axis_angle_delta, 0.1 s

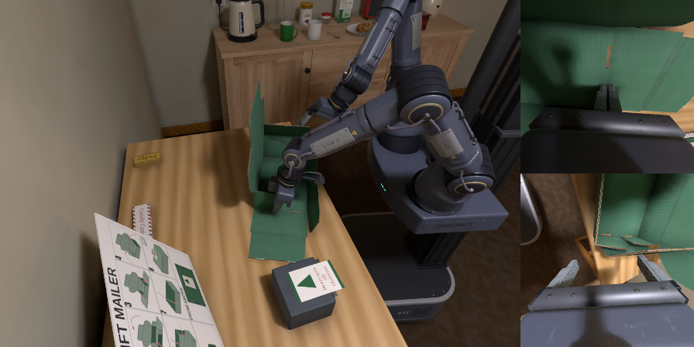R 393 -107 108, 48 -7 -88, 88 10 47, 110. L 545 148 17, 21 -3 -98, 17 99 0, 2. Base. Camera 627 787 758, -4 -73 -68, -100 6 -1

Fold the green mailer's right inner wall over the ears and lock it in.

right position: 1.1 3.5 -0.2; rotation: 0.27 -0.25 -0.93 4.3
left position: 0.2 0.0 -1.2; rotation: 0.84 0.41 0.34 0.3; gripper: 0.0
base: 0.0 0.0 0.0
